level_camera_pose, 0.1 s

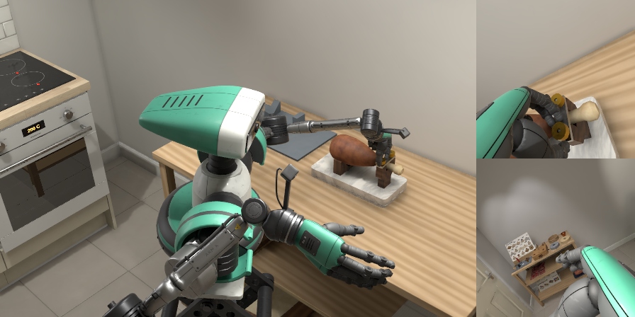R 197 791 856, 90 38 22, 27 -8 -96, 96, tips 15 -12 123, 21 106 124, 4 106 125, -13 107 122, -28 104 102. L 396 1169 1686, 0 100 0, -47 0 -88, 30, tips 16 -25 124, 24 -69 125, 6 -69 126, -10 -40 66, -21 -39 60. Base. Camera 1325, -3 56 83, 100 6 0
R549698464590538522527492404096t500500500i500500500m500500500r500500500l500500500 L599792671500600500453500412030t500500500i500500500m500500500r500500500l500500500 B500500500

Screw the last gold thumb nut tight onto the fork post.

L599792671500600500456500410021t499496500i500504500m500505499
